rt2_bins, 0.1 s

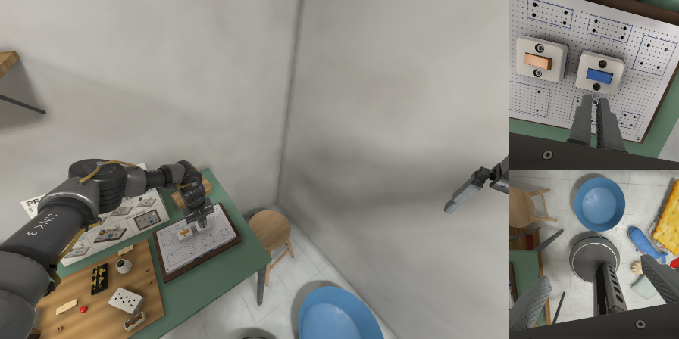R 310 -400 545, 0 0 -100, -64 -77 0, 110. L 570 228 103, 0 0 -100, 53 -85 0, 8. Base. Head 1 43. Camera 133 2 834, 73 1 -69, 1 -100 0

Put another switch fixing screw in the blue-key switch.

0 128 128 128 128 128 128 0 129 128 126 128 128 128 243 128 128 128 128 128
